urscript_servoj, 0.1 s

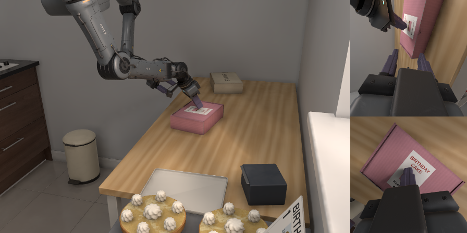R joints 14 -8 -57 65 17 -54 22, 454 133 86, 47 18 -86, 35 -93 0, 0. L joints 26 60 -115 100 57 -5 -39, 320 250 132, 79 -44 -43, -37 22 -90, 50. Torso joints 695. Base. Camera 355 -1302 648, -1 92 -39, 100 0 -2
servoj([0.2513, -0.1319, -1.0004, 1.1354, 0.3035, -0.9360, 0.3810]) # right
rq_move(255) # right
servoj([0.4457, 1.0453, -2.0051, 1.7474, 0.9947, -0.0824, -0.6882]) # left
rq_move(120) # left
set_torso([0.695])
set_base([0.000, 0.000, 0.0000])

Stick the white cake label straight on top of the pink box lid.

servoj([0.2501, -0.1399, -1.0039, 1.1107, 0.3052, -0.9175, 0.3856]) # right
servoj([0.4439, 1.0450, -2.0047, 1.7451, 0.9965, -0.0793, -0.6872]) # left
set_base([0.000, 0.000, -0.0001])
